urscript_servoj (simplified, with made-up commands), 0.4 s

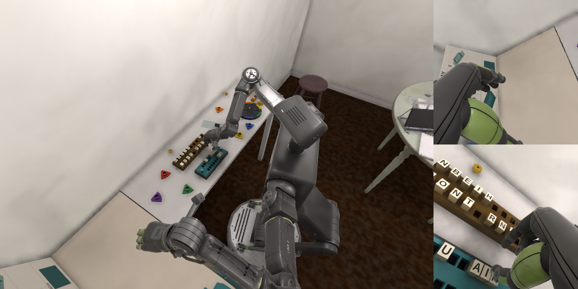R joints 114 31 -122 127 -123 77 -62, 437 -122 81, 3 -1 -100, 96 -27 3, 15, tips 15 25 125, 15 68 126, 6 43 73, -10 40 62, -22 39 56. L joints 29 109 7 94 109 -87 6, 349 491 380, 0 0 -100, -100 0 0, 96, tips 15 12 123, 21 -106 124, 4 -106 125, -13 -107 122, -28 -104 102. Torso joints 345. Base. Camera 131 643 1087, 21 -60 -77, -94 -33 0
right: servoj([1.9816, 0.5495, -2.1297, 2.2214, -2.1489, 1.3519, -1.0850])
right: rq_move(216)
right: set_thumb([0.015, 0.025, 0.125])
right: set_index([0.015, 0.068, 0.126])
right: set_middle([0.006, 0.043, 0.073])
right: set_ring([-0.010, 0.040, 0.062])
right: set_little([-0.022, 0.039, 0.056])
left: servoj([0.5063, 1.9100, 0.1198, 1.6446, 1.9041, -1.5199, 0.1094])
left: rq_move(0)
left: set_thumb([0.015, 0.012, 0.123])
left: set_index([0.021, -0.106, 0.124])
left: set_middle([0.004, -0.106, 0.125])
left: set_ring([-0.013, -0.107, 0.122])
left: set_little([-0.028, -0.104, 0.102])
set_torso([0.345])
set_base([0.000, 0.000, 0.0000])

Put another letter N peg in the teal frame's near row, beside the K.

right: servoj([1.9298, 0.5649, -2.1484, 1.9912, -2.1638, 1.2163, -1.2636])
right: rq_move(215)
right: set_index([0.015, 0.067, 0.126])
right: set_middle([0.006, 0.043, 0.074])
right: set_ring([-0.010, 0.040, 0.065])
right: set_little([-0.021, 0.039, 0.059])
left: servoj([0.5061, 1.9100, 0.1197, 1.6435, 1.9042, -1.5203, 0.1085])
set_base([0.000, 0.000, 0.0001])
